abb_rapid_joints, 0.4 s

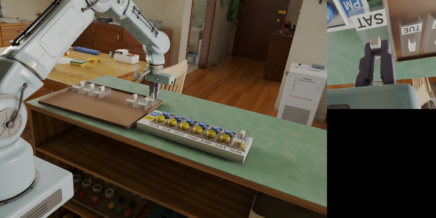R joints -1 47 -14 80 -4 63 -35, 660 -71 96, 1 1 -100, -3 100 1, 11. Torso joints 486. Base. Camera -247 -546 469, 83 39 -39, 45 -89 8
MoveAbsJ [-1.1,46.9,-13.8,80.3,-4.2,63.1,-34.9], vmax, fine, tool0;
g_MoveTo 10.8;
Set_torso [485.8];
Set_base [0.0,0.0,0.0];

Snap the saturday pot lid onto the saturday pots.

MoveAbsJ [8.7,46.8,-13.2,80.3,-5.2,63.1,-43.2], vmax, fine, tool0;
g_MoveTo 6.2;
